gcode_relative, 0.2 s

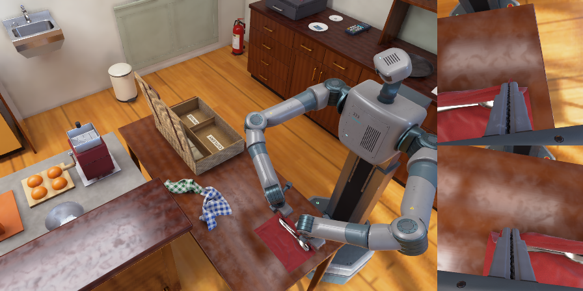R 525 -27 59, -38 0 -92, 0 100 0, 2. L 526 157 60, -37 -1 -93, 0 100 0, 2. Base. Camera 1258 499 1403, -39 -58 -71, -82 57 -1

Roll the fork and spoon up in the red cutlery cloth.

T1 G91 G1 X10.6 Y0.1 Z-7.0 A-0.4 B2.9 C0.0 S1.1
T2 G91 G1 X11.5 Y-0.2 Z-7.8 A-0.4 B3.2 C0.1 S4.3
